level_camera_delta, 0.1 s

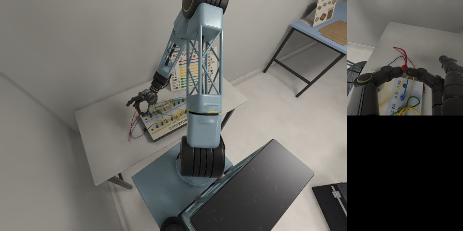R -222 806 527, -55 68 -49, -66 0 75, 6, tips 0 -17 158, 30 94 176, 0 12 160, -30 95 176. Base. Head -37 58. Camera 972, 0 85 53, 100 0 0

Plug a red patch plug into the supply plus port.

R500500500500500500494t500509494i500498501m500485492r500498501 B500500500
